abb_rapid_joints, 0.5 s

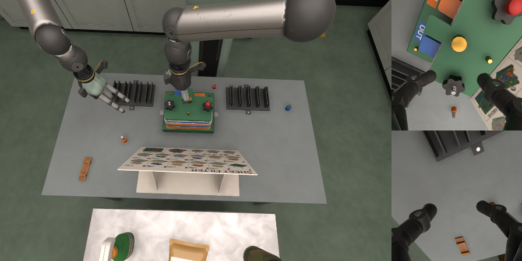R joints 103 85 -123 120 -72 -9 52, 358 -440 154, 1 0 -100, 33 95 0, 51, tips 0 -35 145, 23 102 129, 0 33 147, -23 102 130. L joints 99 -11 -106 101 -70 6 47, 351 -130 203, 0 0 -100, 91 42 0, 52, tips 0 36 145, 23 -101 131, 0 -34 146, -23 -102 129. Torso joints 864. Base. Camera 777 -79 906, -37 1 -93, -3 100 3
T_ROB_R: MoveAbsJ [103.5,85.4,-123.1,120.3,-72.0,-9.1,52.2], vmax, fine, tool0;
T_ROB_R: g_MoveTo 50.6;
T_ROB_R: Set_thumb [0.0,-35.1,145.0];
T_ROB_R: Set_index [23.0,102.5,129.4];
T_ROB_R: Set_middle [0.0,33.2,146.6];
T_ROB_R: Set_ring [-23.0,101.8,130.0];
T_ROB_L: MoveAbsJ [99.3,-11.4,-106.3,100.6,-70.4,5.6,46.8], vmax, fine, tool0;
T_ROB_L: g_MoveTo 52.1;
T_ROB_L: Set_thumb [0.0,35.9,144.8];
T_ROB_L: Set_index [23.0,-101.2,130.5];
T_ROB_L: Set_middle [0.0,-33.9,146.3];
T_ROB_L: Set_ring [-23.0,-102.2,129.2];
Set_torso [864.0];
Set_base [0.0,0.0,0.0];

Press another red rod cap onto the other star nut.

T_ROB_R: MoveAbsJ [103.7,85.4,-122.9,120.5,-72.4,-9.0,52.4], vmax, fine, tool0;
T_ROB_R: g_MoveTo 50.4;
T_ROB_R: Set_index [23.0,102.5,129.5];
T_ROB_R: Set_middle [0.0,33.4,146.6];
T_ROB_R: Set_ring [-23.0,103.7,128.9];
T_ROB_L: MoveAbsJ [97.0,-16.6,-106.2,90.4,-71.7,6.6,81.0], vmax, fine, tool0;
T_ROB_L: g_MoveTo 52.2;
T_ROB_L: Set_thumb [0.0,36.0,144.8];
T_ROB_L: Set_index [23.0,-102.8,129.6];
T_ROB_L: Set_middle [0.0,-34.0,146.2];
T_ROB_L: Set_ring [-23.0,-102.3,129.2];
Set_torso [862.0];
